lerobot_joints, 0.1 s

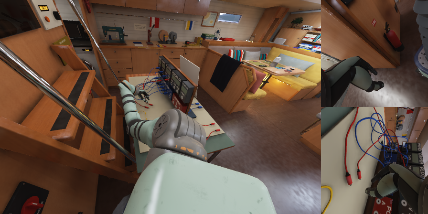R joints 39 23 57 70 -30 -112 49, 309 -671 908, -67 -2 -74, 4 -100 -1, 10, tips 13 24 105, 13 55 105, 6 36 62. L joints -27 31 -23 75 5 3 16, 131 338 538, 0 0 -100, -99 17 0, 13, tips 13 -21 105, 13 -57 105, 5 -37 62. Torso joints 280. Base. Head -72 40. Camera 63 -81 1415, 17 -73 -66, -95 -30 8
{"right_j1.pos": 39.3, "right_j2.pos": 23.1, "right_j3.pos": 56.9, "right_j4.pos": 69.5, "right_j5.pos": -30.3, "right_j6.pos": -111.8, "right_j7.pos": 48.7, "right_grip.pos": 12, "right_thumb_x.pos": 13.1, "right_thumb_y.pos": 23.7, "right_thumb_z.pos": 104.7, "right_index_x.pos": 13.2, "right_index_y.pos": 55.2, "right_index_z.pos": 105.5, "right_middle_x.pos": 5.5, "right_middle_y.pos": 36.5, "right_middle_z.pos": 61.9, "left_j1.pos": -27.0, "left_j2.pos": 30.7, "left_j3.pos": -23.4, "left_j4.pos": 74.7, "left_j5.pos": 5.5, "left_j6.pos": 3.0, "left_j7.pos": 16.5, "left_grip.pos": 16, "left_thumb_x.pos": 13.0, "left_thumb_y.pos": -21.5, "left_thumb_z.pos": 104.9, "left_index_x.pos": 12.7, "left_index_y.pos": -57.1, "left_index_z.pos": 105.4, "left_middle_x.pos": 4.8, "left_middle_y.pos": -36.7, "left_middle_z.pos": 62.3, "t1.pos": 279.5, "forward.pos": 0.0, "left.pos": 0.0, "turn_left.pos": 0.0, "pan.pos": -72.4, "tilt.pos": 40.3}

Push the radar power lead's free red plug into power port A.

{"right_j1.pos": 40.4, "right_j2.pos": 23.1, "right_j3.pos": 58.0, "right_j4.pos": 63.2, "right_j5.pos": -32.9, "right_j6.pos": -111.0, "right_j7.pos": 55.8, "right_grip.pos": 12, "right_thumb_x.pos": 13.2, "right_thumb_y.pos": 23.5, "right_thumb_z.pos": 104.7, "right_index_x.pos": 13.2, "right_index_y.pos": 55.1, "right_index_z.pos": 105.5, "right_middle_x.pos": 5.5, "right_middle_y.pos": 36.4, "right_middle_z.pos": 62.0, "left_j1.pos": -27.0, "left_j2.pos": 30.7, "left_j3.pos": -23.4, "left_j4.pos": 74.7, "left_j5.pos": 5.5, "left_j6.pos": 3.0, "left_j7.pos": 16.5, "left_grip.pos": 16, "left_thumb_x.pos": 12.6, "left_thumb_y.pos": -21.3, "left_thumb_z.pos": 104.9, "left_index_x.pos": 12.6, "left_index_y.pos": -56.8, "left_index_z.pos": 105.4, "left_middle_x.pos": 4.7, "left_middle_y.pos": -36.8, "left_middle_z.pos": 62.5, "t1.pos": 279.5, "forward.pos": 0.0, "left.pos": 0.0, "turn_left.pos": 0.0, "pan.pos": -72.4, "tilt.pos": 40.3}
